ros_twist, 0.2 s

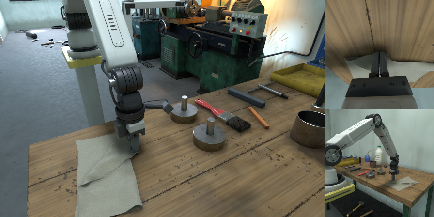R 622 3 17, 0 0 -100, 100 3 0, 2. Camera 1017 -126 379, -75 41 -52, 49 87 -1

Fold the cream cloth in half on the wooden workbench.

twist: {linear: {x: 0.002, y: 0.001, z: -0.007}, angular: {x: 0.00, y: 0.00, z: 0.00}}
gripper: {position: 0.006}
